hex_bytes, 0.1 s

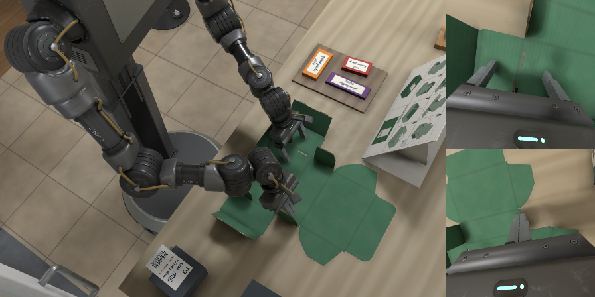R 95 1157 419, 35 90 -26, -59 0 -81, 0. L 135 1247 673, 33 92 -23, -58 0 -81, 96. Base. Camera 1265, -7 88 48, 100 8 0

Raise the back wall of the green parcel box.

8717F9893800800800F4580080080080080080020D800800800
